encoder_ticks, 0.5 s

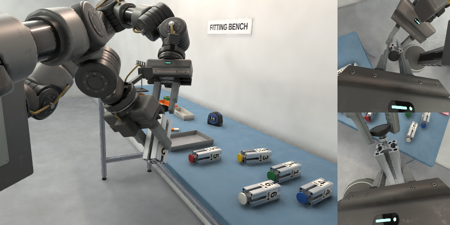R joints 112 -8 -80 93 -69 -6 -68, 467 202 194, 33 52 -79, 95 -17 28, 40. L joints -16 132 26 115 -20 49 -89, 458 258 262, 11 -63 -77, -99 -13 -3, 29. Torso joints 583. Camera 692 -336 419, -34 91 -26, 94 35 2
3322,1954,1139,3111,1258,1980,1270,40,1860,3552,2338,3356,1819,2600,1041,29,583

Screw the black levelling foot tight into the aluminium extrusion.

3321,1956,1140,3114,1260,1979,1271,30,1890,3598,2255,3360,1914,2602,306,26,583
